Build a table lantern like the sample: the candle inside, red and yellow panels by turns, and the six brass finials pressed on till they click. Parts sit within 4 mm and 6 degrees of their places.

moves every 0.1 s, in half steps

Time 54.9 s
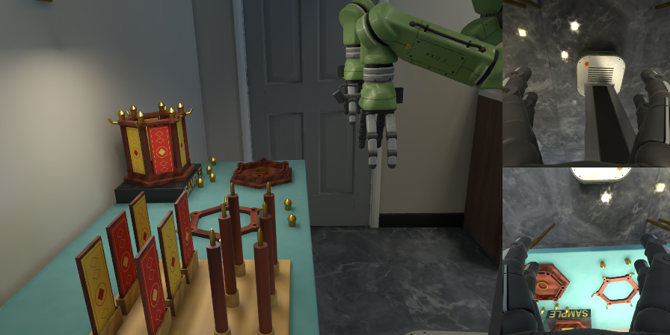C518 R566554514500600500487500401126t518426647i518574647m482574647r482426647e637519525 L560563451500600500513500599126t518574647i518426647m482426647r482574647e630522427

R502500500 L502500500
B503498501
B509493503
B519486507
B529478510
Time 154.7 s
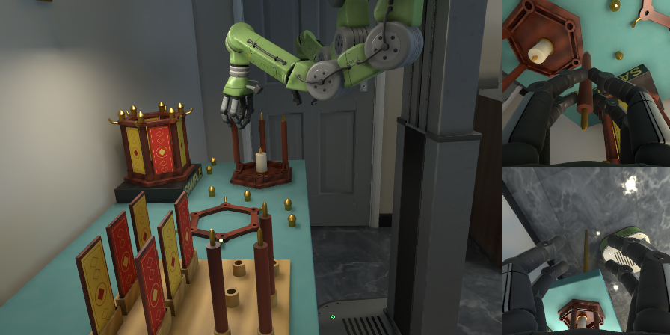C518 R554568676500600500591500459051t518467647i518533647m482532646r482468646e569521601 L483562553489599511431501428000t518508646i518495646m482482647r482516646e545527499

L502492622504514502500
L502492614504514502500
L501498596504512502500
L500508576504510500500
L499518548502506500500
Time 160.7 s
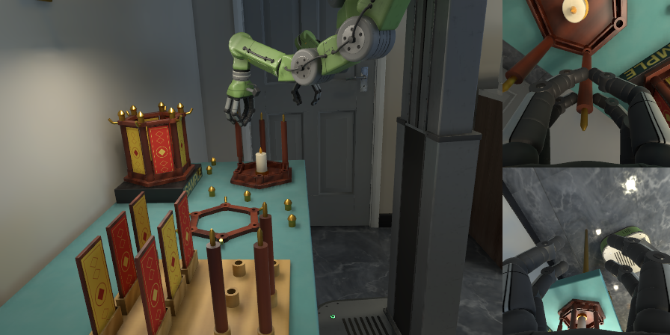C518 R554568676500600500591500459051t518467647i518533647m482532646r482468646e569521601 L483568585490598514422501437000t518509646i518496646m482482647r482516646e539520518

hold
hold
hold
hold
hold
hold
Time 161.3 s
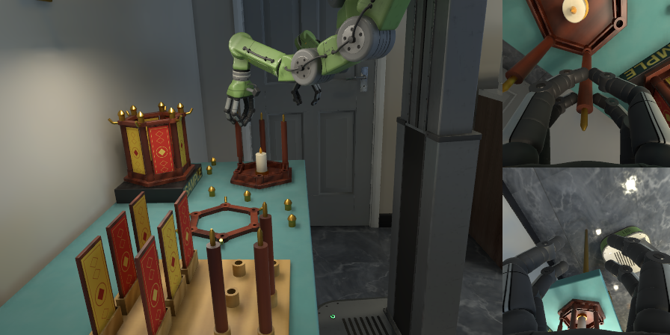C518 R554568676500600500591500459051t518467647i518533647m482532646r482468646e569521601 L483568585490598514422501437000t518509646i518496646m482482647r482516646e539520518

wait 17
Li500503498
hold
hold
hold
hold
hold
L502502498
L502504498
L502508498
L502510498
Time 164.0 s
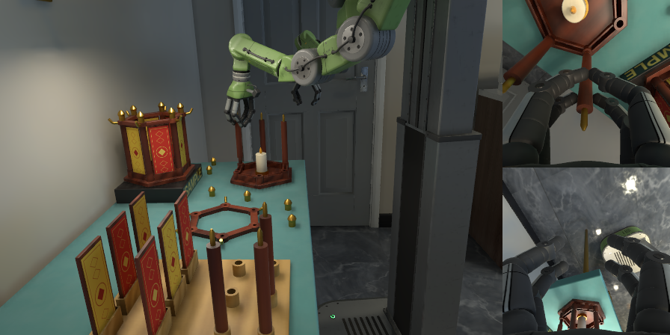C518 R554568676500600500591500459051t518467647i518533647m482532646r482468646e569521601 L483569585490598514422501437000t518509645i518496646m482482647r482516646e539520518

L504516496
L502518496
L502520498
L502516498
L504510498
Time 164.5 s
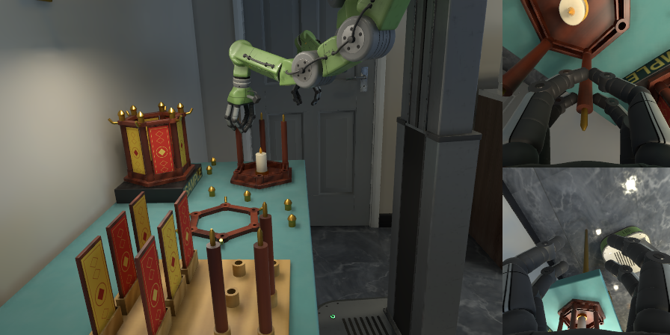C518 R554568676500600500591500459051t518467647i518533647m482532646r482468646e569521601 L483574585490599514422501437000t518509645i518496646m482482647r482516646e539522517

L502502498
hold
hold
hold
hold
hold
Li500504499
Lt500497499
hold
hold
hold
hold
hold
hold
hold
hold
Lt500498499
hold
hold
hold
Li500503498
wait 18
Li500504499
Li500503499r500494498
Lt500502500i500498500m500503499r500498499
Lt500511501i500487501m500498500r500503500
Lt500516501i500480501m500495500r500507500
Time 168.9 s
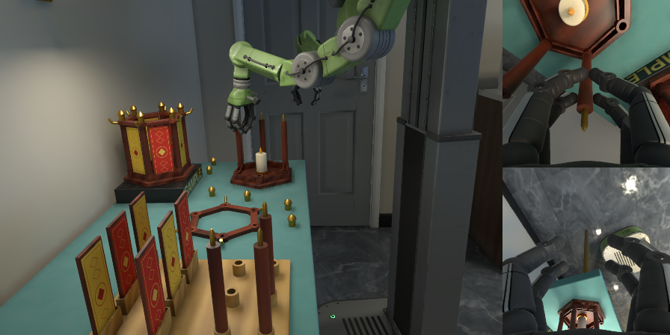C518 R554568676500600500591500459051t518467647i518533647m482532646r482468646e569521601 L483574585490598514422501437003t518512646i518493646m482482647r482517646e539522517

Li500482501m500494500r500507500
Lt500507500r500506500
Lr500503500
hold
L502496498t500499500
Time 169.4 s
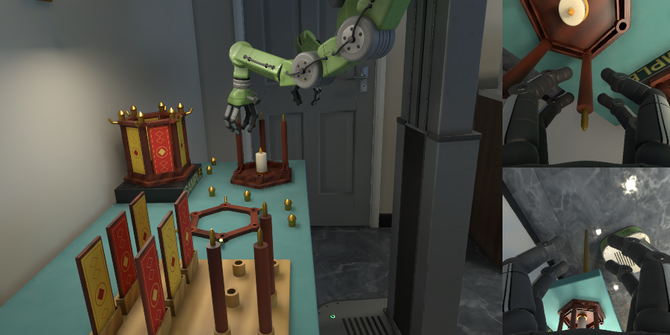C518 R554568676500600500591500459051t518467647i518533647m482532646r482468646e569521601 L483574585490598514422501437034t518525646i518476647m482476647r482524646e539522517

L502480498
L502462498i500501500
L502436498
L502422494
L505426478
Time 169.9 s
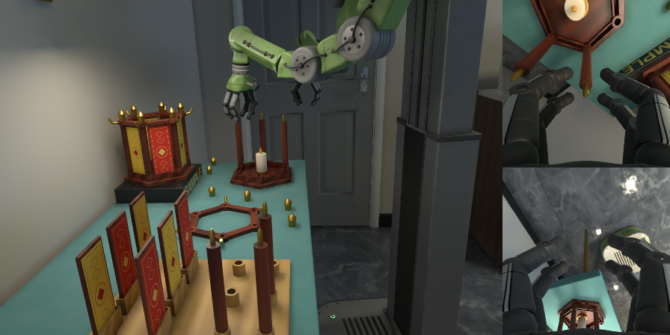C518 R554568676500600500591500459051t518467647i518533647m482532646r482468646e569521601 L483561584490598515422501437032t518524646i518476647m482476647r482524646e538519518

L506448454500496500500
L508474420500490500500
L510494388500486500500
L511508368500484500500
L511512364498484500500
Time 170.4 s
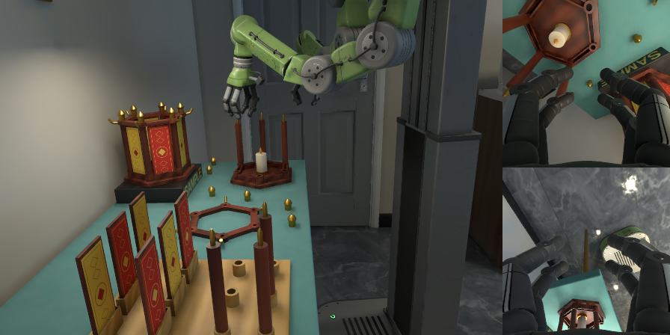C518 R554568675500600500591500459051t518467647i518533647m482532646r482468646e569521601 L485557560488598515429502430032t518524646i518476647m482476647r482524646e544525504

L509508364498484498500
L507504366498484498500
L505500366496484498500
L503498364496484498500
L503498364496484498500
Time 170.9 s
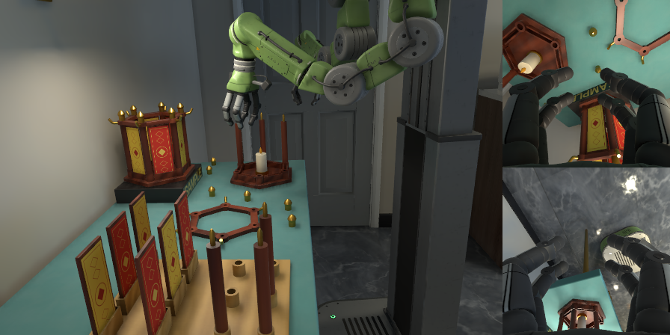C518 R554568676500600500591500459051t518467647i518533647m482532646r482468646e569521601 L486557526487598512440502420032t518524646i518476647m482476647r482524646e554530486

Re500502500 L501502362496484498500e539490450
Re500504500 L501504362496484498500e536486458
L501504364496484496500
L503506364494484496500
L507504364494484498500
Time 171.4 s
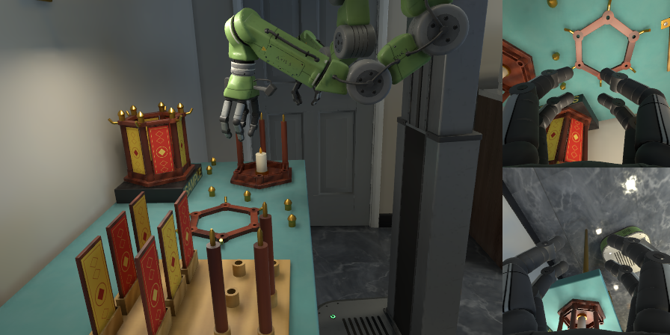C518 R554568676500600500591500459051t518467647i518533647m482532646r482468646e569522602 L486557491488599508451502413032t518524646i518476647m482476647r482524646e562528476

L511502362496482498500
L515500363498482500500
L519500365498484500500
L523502363498484500500
L525506363498484502500
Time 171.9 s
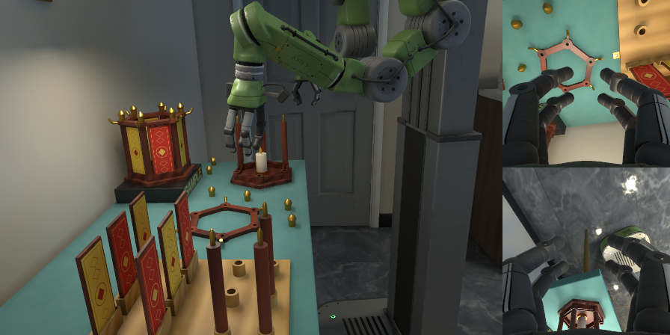C518 R554568675500600500591500459051t518467647i518533647m482532646r482468646e569522602 L491557457487599507465502406032t518524646i518476647m482476647r482524646e567526471

L527508365498484502500
L527508365498482504500
L529506365498482504500
L529500365498484502500
L531496365498484502500
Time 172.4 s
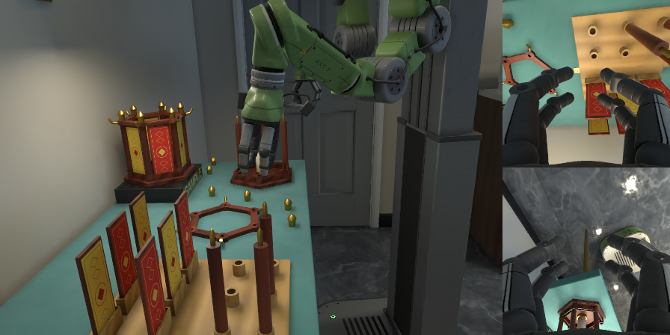C518 R554568675500600500591500459051t518467647i518533647m482532646r482468646e569522602 L497558423483598505478501402032t518524646i518476647m482476647r482524646e565526464

L529496367498484502500
L529502373498484500500
L523514401498488500500
L518526433498492500500
L510526464
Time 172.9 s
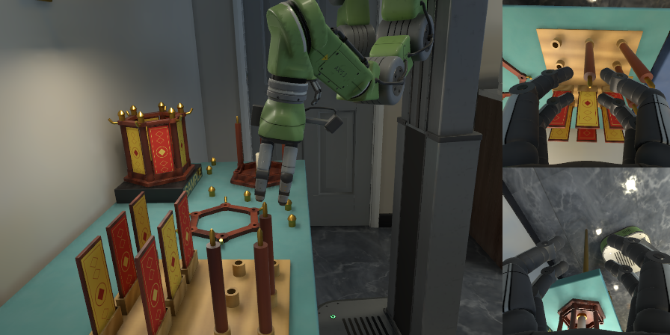C518 R554568675500600500591500459051t518467647i518533647m482532646r482468646e569522602 L503561398482598503489501401032t518524646i518476647m482476647r482524646e560525453

L505514486498498500500
hold
hold
hold
hold
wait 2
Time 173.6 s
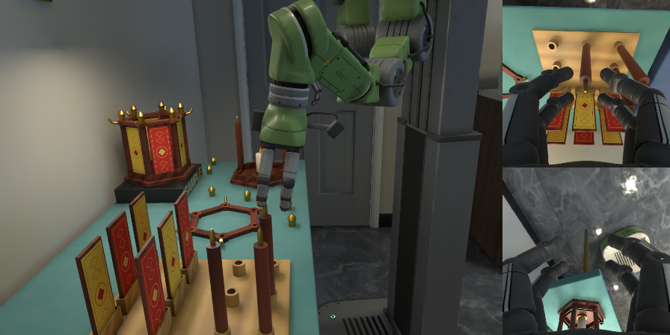C518 R554568675500600500591500459051t518467647i518533647m482532646r482468646e569522602 L503562398483598502489500401032t518524646i518476647m482476647r482524646e560526452

L502500500
L502502502
hold
L502500500
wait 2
L502512498
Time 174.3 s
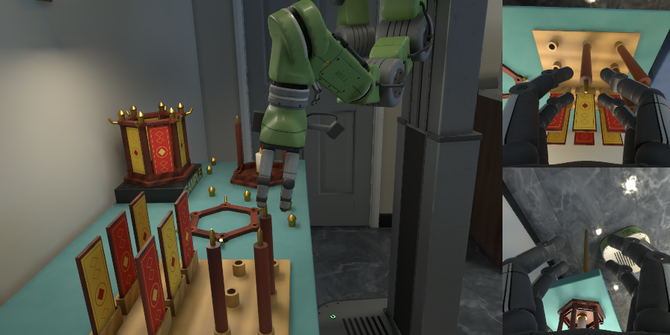C518 R554568675500600500591500459051t518467647i518533647m482532646r482468646e569522602 L503563398483598502489500401032t518524646i518476647m482476647r482524646e560526452

L504526498e502524500
L504546500e506528504
L504556500e508526508
Re500498502 L504548498e508520508
L504538498
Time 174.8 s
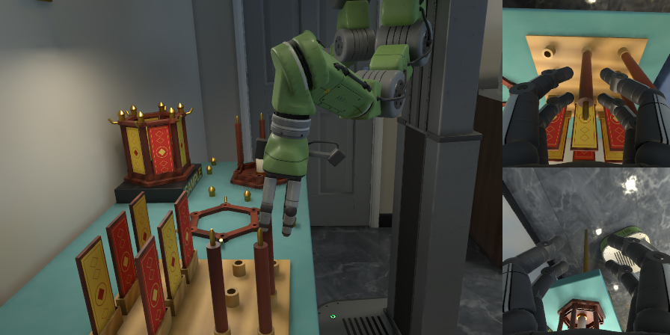C518 R554568675500600500591500459051t518467647i518533647m482532646r482468646e569523602 L503574398483598502489500401032t518524646i518476647m482476647r482524646e561532454

R502498500 L504518498
L502506500
hold
Lt500498500i500504500m500503500r500497500
Lt500496500i500506500m500505500r500495500
Lt500496500i500506500m500505500
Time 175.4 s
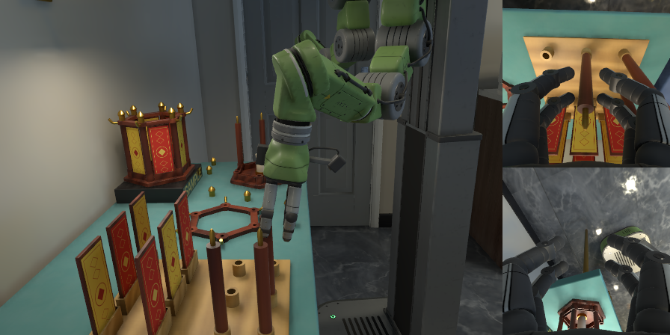C518 R554568675500600500591500459051t518467647i518533647m482532646r482468646e569523602 L503576398483598502489500401027t518522646i518479647m482478647r482522646e562533454

Lt500496500i500506499m500505500r500495500
Lt500496500i500506499m500505500r500495500
Lt500496500i500506500m500505500r500495500
Lt500496500i500505500m500503500r500498500
Lt500496500i500505500m500501499r500500499
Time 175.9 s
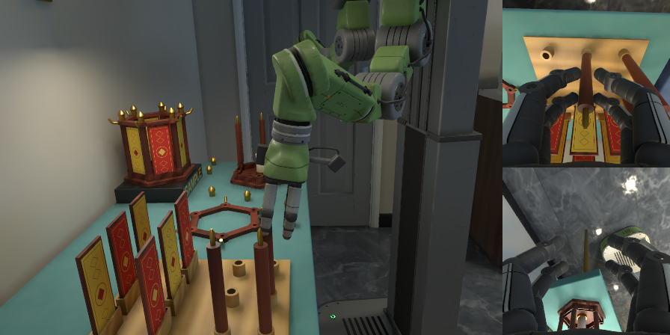C518 R554568675500600500591500459051t518467647i518533647m482532646r482468646e569523602 L503576398482598502489500401013t518516646i518487647m482483647r482517647e562533454

Lt500496500i500505500m500500499r500500499
Lt500496500i500505500
Lt500496500i500505500
Lt500496500i500505500r500500501
Lt500496500r500501500
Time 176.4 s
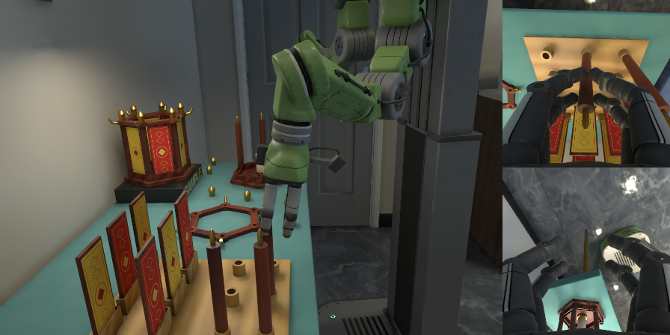C518 R554568675500600500591500459051t518467647i518533647m482532646r482468646e569523602 L503576398483598502489500401000t518510646i518494647m482482647r482518646e562533454

Lt500496500
Lt500495500
Lt500497498i500507497m500505498r500494498
Lt500497498m500506498r500492498
Lt500497498i500508497m500506499
Lm500506499r500494499
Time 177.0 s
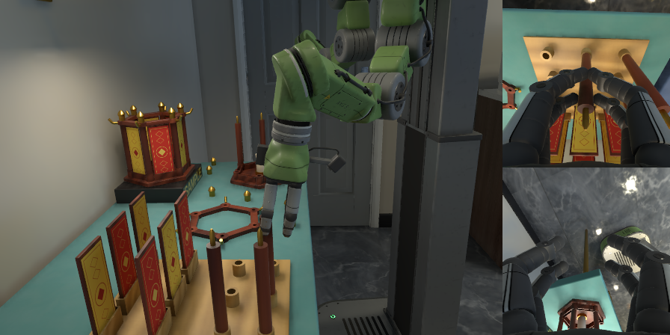C518 R554568675500600500591500459051t518467647i518533647m482532646r482468646e569523602 L503576398483598502489500401000t518508646i518496647m482483646r482517646e562533454

hold
Li500507497
hold
hold
Li500506497
Lt500497498
hold
hold
hold
Li500505498
hold
Lt500497499
hold
hold
hold
hold
hold
Li500504497
hold
Li500504498
hold
hold
Lt500498498
Lt500498499
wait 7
L502498500
L502490498i500504498
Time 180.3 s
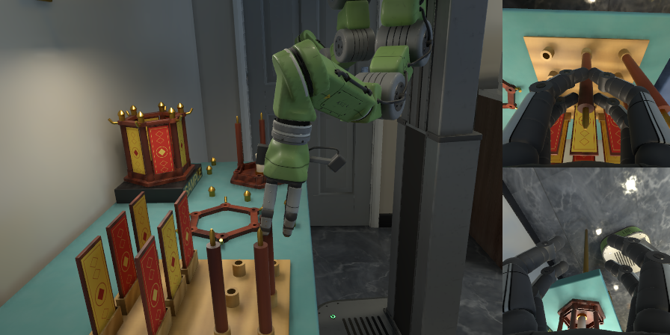C518 R554568675500600500591500459051t518467647i518533647m482532646r482468646e569523602 L503576398483598502489500401000t518509646i518496646m482483647r482517647e562533454

L502480498
L502464498
L502452500
L502458500
L502470500
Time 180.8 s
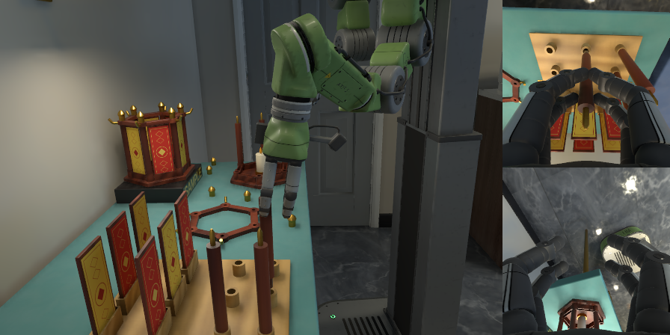C518 R554568675500600500591500459051t518467647i518533647m482532646r482468646e569523602 L503567398482598502489500401000t518509646i518496646m482483647r482517647e561530453

hold
L502494498
hold
hold
hold
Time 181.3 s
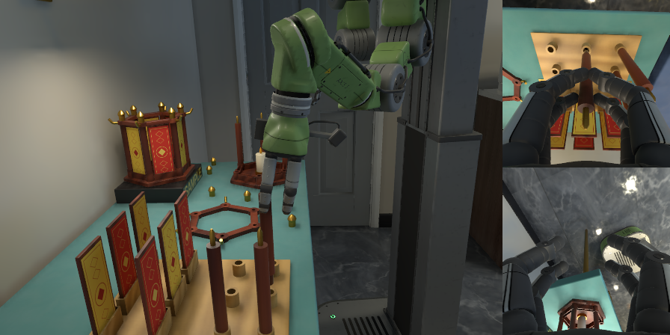C518 R554568675500600500591500459051t518467647i518533647m482532646r482468646e569523602 L503566398483598502489500401000t518509646i518496646m482483647r482517647e561529453

hold
hold
hold
hold
hold
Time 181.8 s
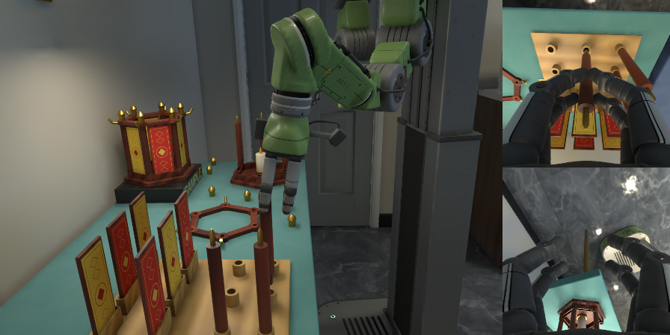C518 R554568675500600500591500459051t518467647i518533647m482532646r482468646e569523602 L503566398483598502489500401000t518509646i518496646m482483647r482517647e561529453

hold
Li500503498
hold
hold
Lt500498499
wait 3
